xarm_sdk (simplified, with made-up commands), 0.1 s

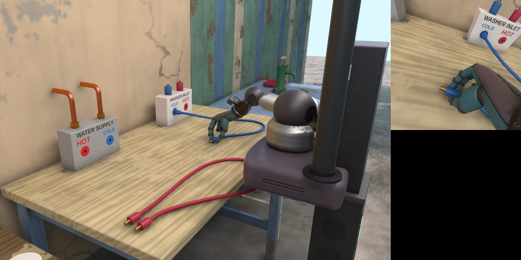R 424 -228 17, 12 32 -94, 97 -24 4, 15, tips 15 33 124, 24 63 125, 6 63 125, -10 40 62, -21 39 56. Base. Camera -169 921 521, 49 -81 -34, -86 -52 0
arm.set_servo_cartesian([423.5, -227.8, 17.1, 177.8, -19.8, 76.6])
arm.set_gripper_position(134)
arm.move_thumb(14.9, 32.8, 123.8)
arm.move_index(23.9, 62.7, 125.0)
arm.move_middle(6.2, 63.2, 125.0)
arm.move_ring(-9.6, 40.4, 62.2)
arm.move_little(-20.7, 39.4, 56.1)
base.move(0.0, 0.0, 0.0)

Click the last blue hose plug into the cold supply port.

arm.set_servo_cartesian([423.6, -227.9, 16.3, 177.9, -19.8, 76.6])
arm.set_gripper_position(3)
arm.move_thumb(19.4, 67.2, 107.3)
arm.move_index(20.8, 45.3, 118.0)
arm.move_middle(5.2, 45.2, 116.4)
arm.move_ring(-9.6, 40.4, 59.6)
arm.move_little(-20.7, 39.4, 54.1)
base.move(0.2, 0.0, 0.0)
